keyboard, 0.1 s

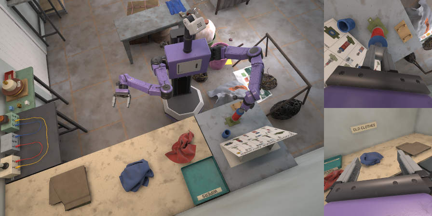R -385 1169 551, -7 10 -99, -100 -4 7, 94. L 479 1245 526, 0 100 0, 52 0 85, 20. Base. Camera 1488, -7 91 41, 100 8 0

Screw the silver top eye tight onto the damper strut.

L> x20
